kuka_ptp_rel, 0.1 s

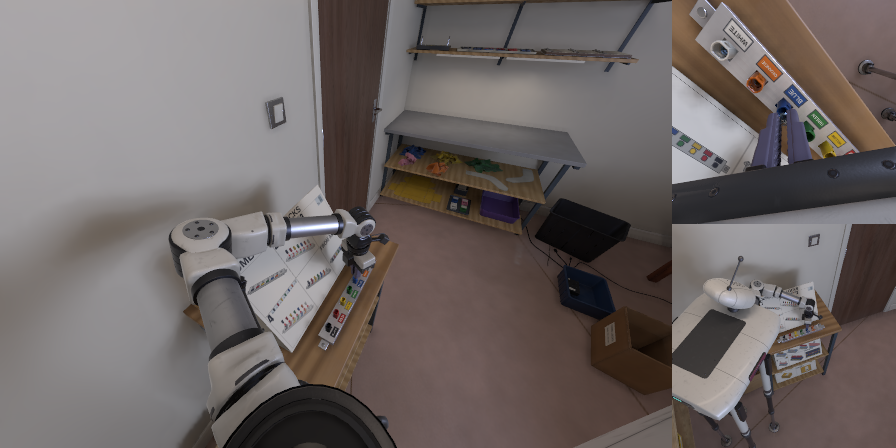R joints -28 94 105 108 90 74 -6, 673 -199 64, 0 -1 -100, -96 -29 0, 8. Torso joints 682. Base. Camera 251 -21 681, 72 -19 -66, -25 -97 0

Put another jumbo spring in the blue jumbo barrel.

PTP_REL {A1 0.05, A2 -0.17, A3 0.21, A4 -0.08, A5 0.21, A6 -0.15, A7 -0.02}
GRIP(0.3)
